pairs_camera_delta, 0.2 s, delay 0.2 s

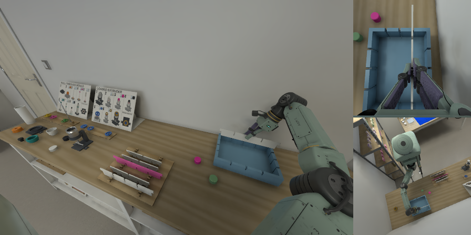R 399 104 656, -38 69 62, 39 -49 78, 3. Base. Camera 1370, 0 -85 -53

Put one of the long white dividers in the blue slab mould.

position x=+3 y=+18 z=+13 rotation rx=-0.4 ry=+0.2 rz=-0.1 grip=-3 | base forward=+0 left=+0 turn_left=+0.0
